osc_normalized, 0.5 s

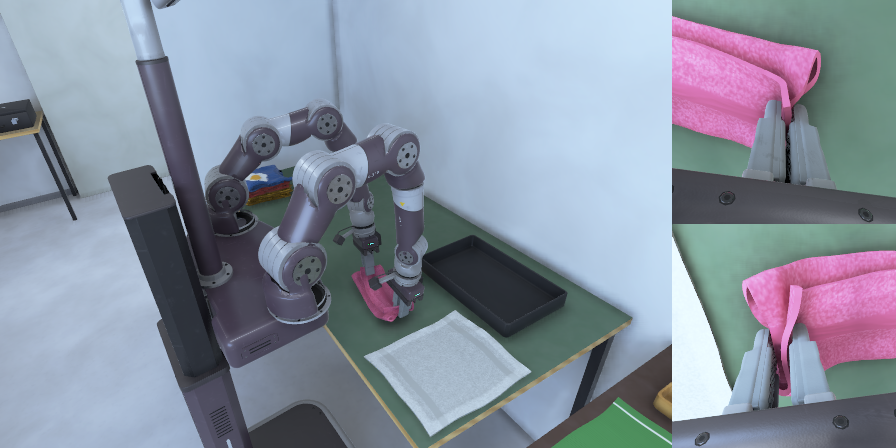R 369 -137 825, 0 17 -99, 4 98 17, 15. L 402 57 824, -3 -17 -98, 22 96 -17, 7. Base. Camera -184 -806 1629, 42 75 -52, 85 -53 -7

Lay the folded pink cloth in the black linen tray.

[0.007, -0.001, 0.040, 0.000, 0.000, 0.000, 0.84, 0.013, -0.001, 0.043, 0.000, 0.000, 0.000, 1.00, 0.000, 0.000, 0.000]
